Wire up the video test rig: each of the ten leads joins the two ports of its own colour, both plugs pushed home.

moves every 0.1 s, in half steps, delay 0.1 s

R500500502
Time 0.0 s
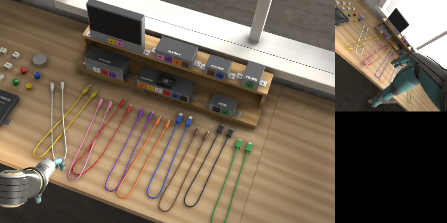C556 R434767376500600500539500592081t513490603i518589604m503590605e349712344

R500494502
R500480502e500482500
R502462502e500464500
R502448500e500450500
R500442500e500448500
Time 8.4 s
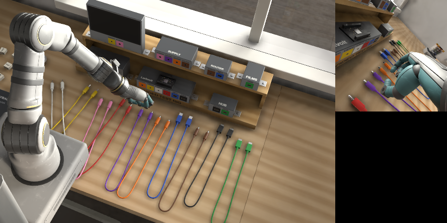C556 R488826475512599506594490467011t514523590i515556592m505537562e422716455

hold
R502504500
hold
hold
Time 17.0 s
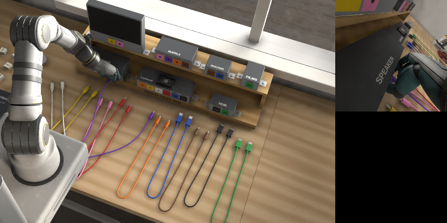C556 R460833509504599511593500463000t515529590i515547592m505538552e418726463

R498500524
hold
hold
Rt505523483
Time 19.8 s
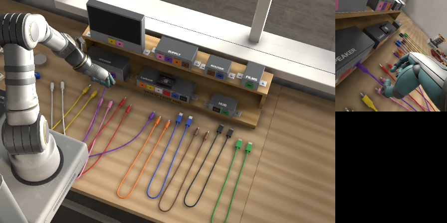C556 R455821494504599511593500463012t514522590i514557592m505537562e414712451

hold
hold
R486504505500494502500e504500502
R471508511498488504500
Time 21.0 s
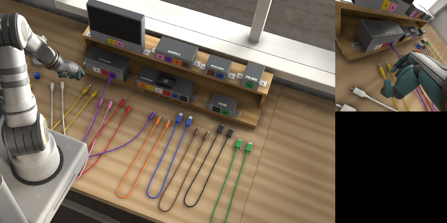C556 R425822502488599510599512502012t514522590i514556592m505537562e409710448

R457546512501482506500
R479544506500490504500
R496528500
hold
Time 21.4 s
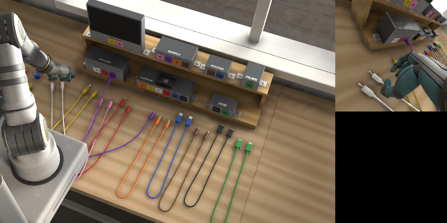C556 R417830504483598508598516513012t514522590i514556592m505537562e405714452

R502502500
hold
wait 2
R503514508
R501532514
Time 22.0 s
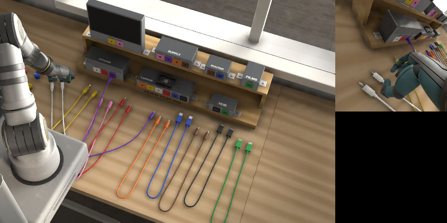C556 R417831504483598508598516513012t514522590i514556592m505537562e405715453

R502546516500502500500
R501548510
R500540504
R500530500
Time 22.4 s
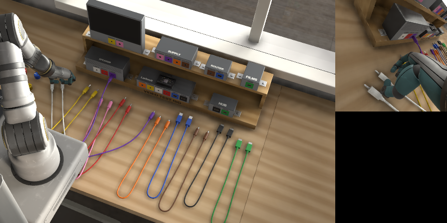C556 R417839506483598508598516512012t514522590i514556592m505537562e403721458

R500518500
R502508500
hold
hold
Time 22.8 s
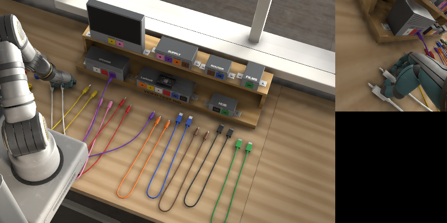C556 R417842506483598509598516512011t514522590i514556592m505537562e402723459

Rt500502500i500497500
Rt500504500i500495500
hold
Rt501503500i501495500
Rt501502500i501495500
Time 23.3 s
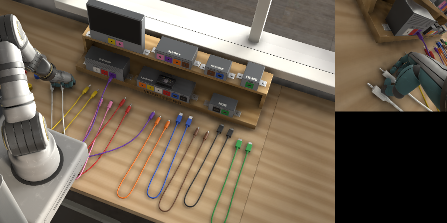C556 R417842506483598509598516512007t514525591i515552592m505537562e402723459

Rt500502500i500495500
Rt500502500i501495500
Rt500501498i501497498
Rt501509495i502491494m500500498
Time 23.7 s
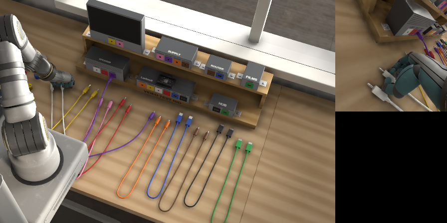C556 R417842506483598509598516512003t515527591i515548592m506537562e402723459

Rt502516490i503486489m500500497
Rt502518490i503485489
R502500500t502519489i503483488m500500497
R502502500t502518490m500500497
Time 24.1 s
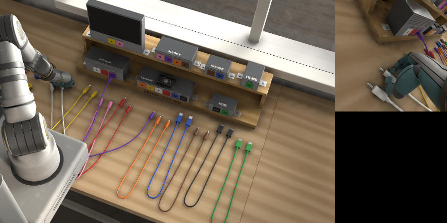C556 R417842506483598509598516512001t515528589i516547591m506537560e402723459

Ri504482488
Rm500500497
hold
hold
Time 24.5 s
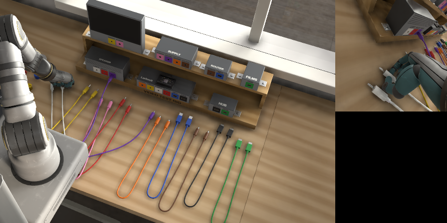C556 R417842506483598509598516512000t515529590i516546592m506537556e402723459

R504480500m500500498
R512458495500502500500e522468480
R534436482500506498500
R561430468499512494500
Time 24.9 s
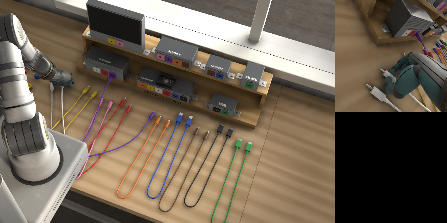C556 R417839506483598509598516512000t515529590i516546592m506537554e403721458

R588444455497518492500m500501499
R603462445497522490500
R612474438495524490500
R612476434495524490500
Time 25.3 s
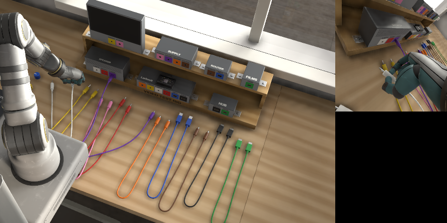C556 R431829499488599509599512502001t515529590i515546592m506538553e409712451

R612478432495524490500
R612478434495524490500
R612480434495524492500
R614480436497526494500
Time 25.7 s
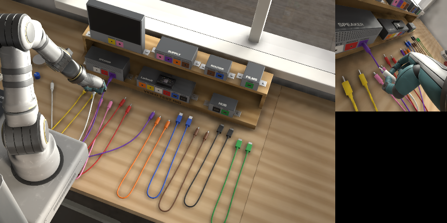C556 R451825487495600508599506487001t515529590i516546592m506538553e414709447

R614482434499524494500
R614482436501522494500e539494488
R612486436503516494500
R609492443505514493500
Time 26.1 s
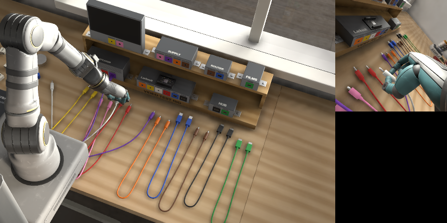C556 R472821475500600507596502472001t515529590i516546592m506538553e420707445

R597512464506510495500
R582532492504508496500
R558542516
R537540524502502498500
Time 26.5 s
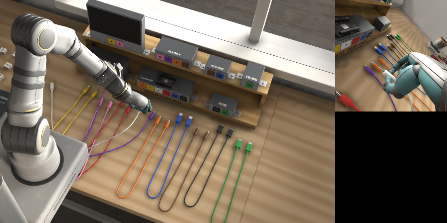C556 R490823468503599510594501465001t515529590i516546592m506538553e426711448

R516526520
hold
hold
R500500502
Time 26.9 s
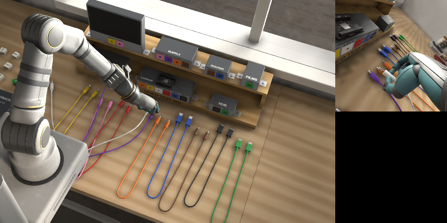C556 R495828471504599511593500464001t515529590i516546592m506538553e429716454

hold
R502502502i505482486
R508506515
R513512529
R517518545
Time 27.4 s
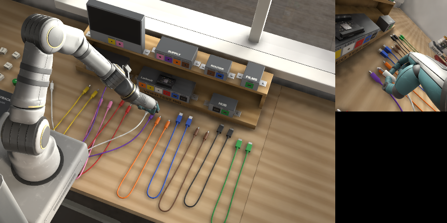C556 R495829472504599511593500464001t515529590i515546592m506538553e429717454

R519520550
R519516552
R521510550
R518504540
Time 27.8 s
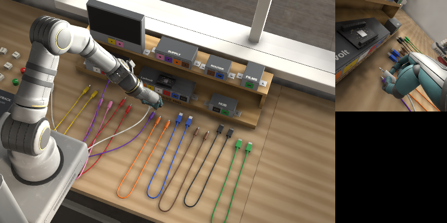C556 R498832482504599511593500464001t515529590i515546592m506538553e434723458

R513500531
R508498517
hold
hold
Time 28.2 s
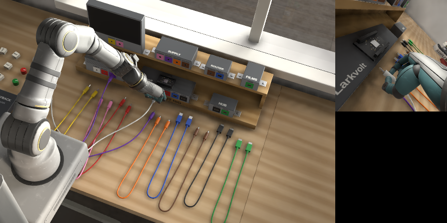C556 R500833487504599511593500464001t515529590i515546592m506538553e436724458

R500500500
hold
hold
hold
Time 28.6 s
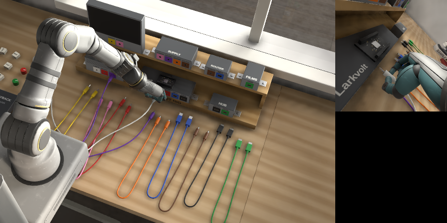C556 R500833487504599511593500464001t515529590i515546592m506538553e436724458

R503498506500502500500
R505498512
R506500516
R505500514
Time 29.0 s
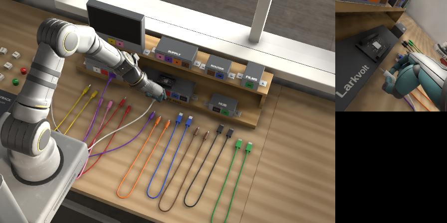C556 R501833488504599511593500464001t515529590i515546592m506538553e437725458

R503500510
hold
hold
hold
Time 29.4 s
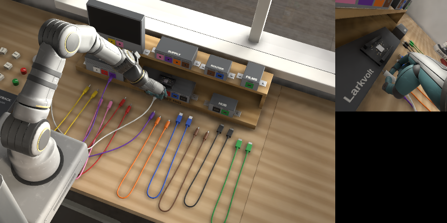C556 R501833490504599511593500464001t515529590i515546592m506538553e437726459

R501500510t503522486i506479481
R502500518t503523484i506478479
R500500524
R499500526
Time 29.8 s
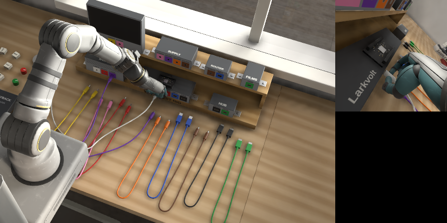C556 R502833491504599511593500463001t515529590i515546592m506538553e438726459

R497500530
R497500534
R495500533
hold
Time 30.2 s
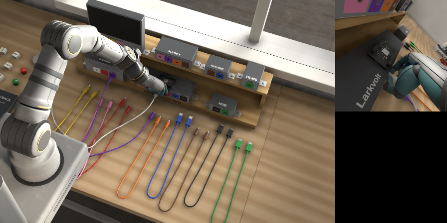C556 R502833493505599511593500462000t513530589i515547592m506538553e438727459

hold
R494500525
hold
R494500523t507524481i507474477
R496500517t507526479i507473474
R497500510500498500500
R498498504t508526478e506496495
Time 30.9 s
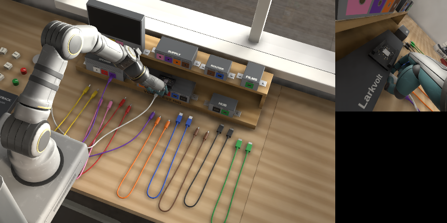C556 R502833493505599511593500462000t511531589i515548592m506538553e438728460

R500500498500500500500t506521485i506477481
Rt502508496i502490495
R500500500t499500500i499500500
R500500502498500500500t499499500i500501500
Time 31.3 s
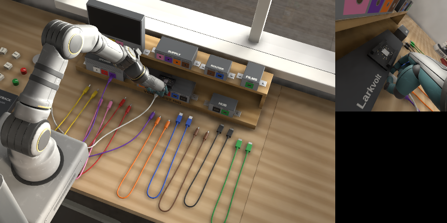C556 R502833493505599511592500462000t512530590i516548592m506538553e439727459

Rt499498500i499502500
Rt500498499i500502499
Rt500494499i499505499m500500501
Rt502491501i499507499m500499505
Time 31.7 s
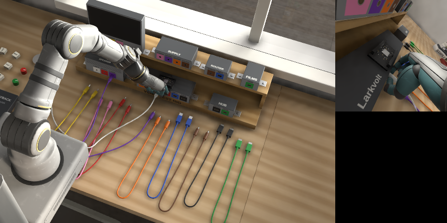C556 R502833493505599511592500462003t511528590i515551593m506538553e439727459

Rt502494501m500498506
Rt502498501i500502500m500499506
R500498498m500500505
R497488488t501501500
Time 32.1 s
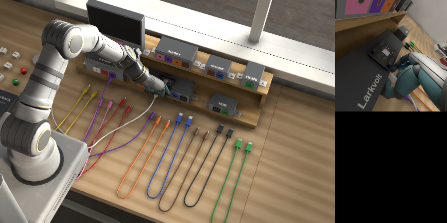C556 R502833493505599511592500462012t513522590i514557592m506536559e439727459

R492474479
R486462463m500500501
R481458452
R478460444
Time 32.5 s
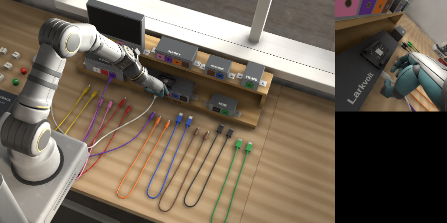C556 R501829490505599511592500462011t514522590i514556592m506536562e437723457

R478464442
R481470448
R486478459
R492486477
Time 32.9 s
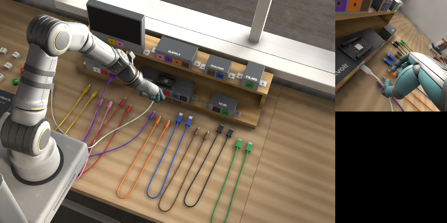C556 R497822480505599511593500462011t514523590i514556592m506536562e433714451

R497494490
hold
hold
R485504508500500502500
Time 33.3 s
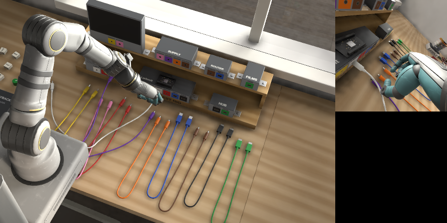C556 R496821477505599511592500462011t514523590i514556592m506536562e431712449

R467508515500500504500
R441512528501498506500
R421512534501498506500
R405508538501498508500
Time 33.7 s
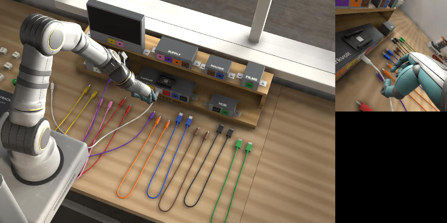C556 R489822480502599511593502462011t514523590i514556592m506536562e430712449

R397502538501496508500
R393496539501496508500e473488491
R391492537501494506500
R391494535503494506500
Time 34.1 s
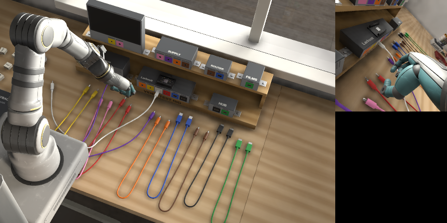C556 R470822487498599512593506464011t514523590i514556592m506536562e424711449

R393502533503494506500
R404520530503496506500
R422536524500496504500
R449546515500496504500
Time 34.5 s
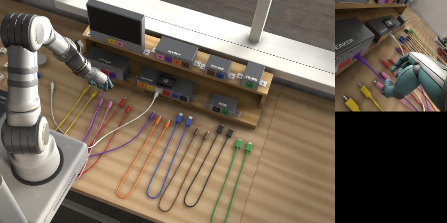C556 R451824493495599513594509468011t514523590i514556592m506536562e418710449

R473542509
R492528503
hold
hold
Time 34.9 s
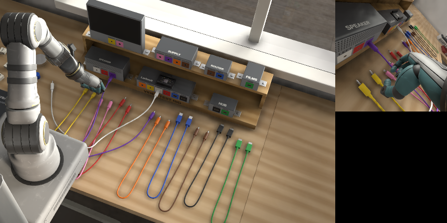C556 R446831494493599513594510469011t514523590i514556592m506536562e415715454

R502500500
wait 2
R503514508502500504500
R504530516503500508500
R504544516503500508500
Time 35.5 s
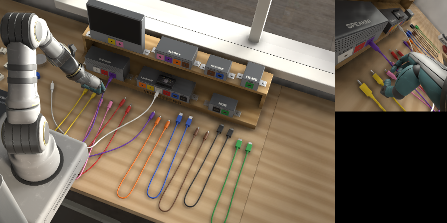C556 R446832495492599514594512469011t514523590i514556592m506536562e416715455

R503548512503498506500
R503542506
R502534502500500502500
R502520500
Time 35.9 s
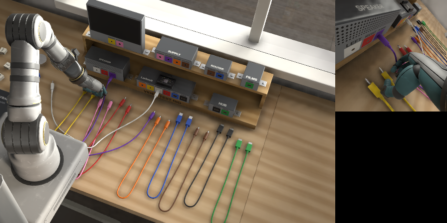C556 R446840497489598515594515470011t514523590i515556592m506536562e416721459

hold
hold
hold
Rt500505500i500495500
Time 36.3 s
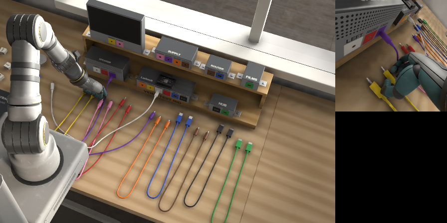C556 R446842497489598514594515470011t514523590i515556592m506536562e416723461

hold
Ri500495500
Ri501495500
Ri501495500
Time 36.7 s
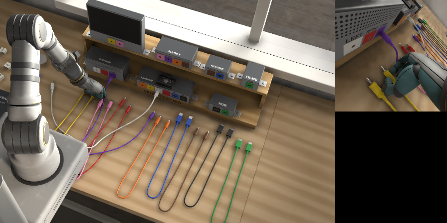C556 R446842497489598514594515470004t514527590i515551592m506536562e416723461

Rt500501500i500495500
Rt501501499i501496498
Rt501510495i502489494m500500498
Rt503517490i504483488m500500497
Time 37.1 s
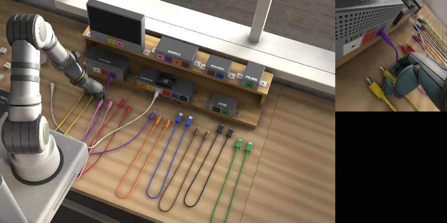C556 R446842497489598514594515469002t514527590i515548592m506536562e416723461

Rt503519489i504483488
Rt502518490i503484489m500500497
R500502500t502513494i503488493m500500497
R500504500t501509496i502491495
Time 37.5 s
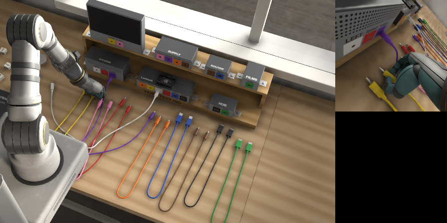C556 R446842497489598514594515469000t515528590i516547592m506536558e416723461

Rm500500497
Rt501511495i502489494
Rt502513494i501487492m500500498
Rt502515493i501485491m500501498
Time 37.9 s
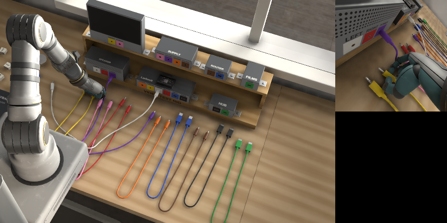C556 R446842497489598515594515469000t514528590i516547592m506536555e416723461

Rt503517491i503484489
R502500500t503520489i504482487
R502484498t503520488m500501499
R504462496500500500500
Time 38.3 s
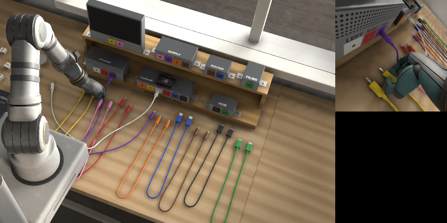C556 R446842497489598515594515470001t514529590i516546592m506537553e416723461

R507432487500500496500t503516491i504484489e508452459
R514412477499502490500t502512494i502487492m500500499e504440443
R526406455496504482500t502511495i502489493
R538414438491506475500t502513494i503487492
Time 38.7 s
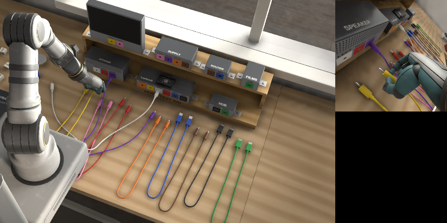C556 R448830494492599514594512469001t514529590i516547592m506538552e417715455

R555432430487504469500t502515492i502485490
R571452431485500467500t503517491i503484489
R586472433485500471500t503518489i504482487m500500501
R598488436488502477500t503520487i504481485
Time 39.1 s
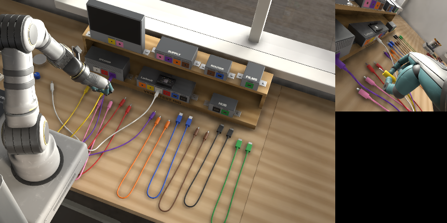C556 R458818482511599507594492467001t514529591i515547592m506538552e415708445

R605504443490506481500t503519489i504482487
R608516453492508485500t502515491i503485489
R598534472493510487500t502513493i503486491m500500499
R582546492495508488500t502515491i503485489
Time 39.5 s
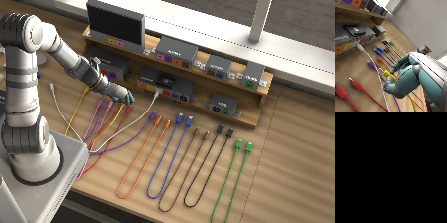C556 R477819472522598501591480465001t514529590i516547592m506538553e418709448

R557550510497506490500t503517490i504483488
R536542520t503519488i504482486
R518526518t503520487i504481485m500500501
Rt503519489i504482487
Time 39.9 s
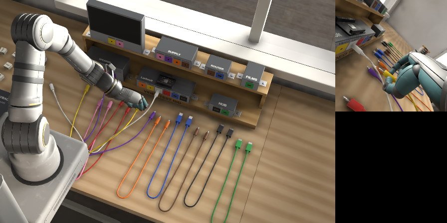C556 R488828474527596498589474462001t514529590i516547592m506538552e422721459

R500504502t502514492i503485490m499500500
Rt501510495i502489493m500500499
Ri502490494
hold
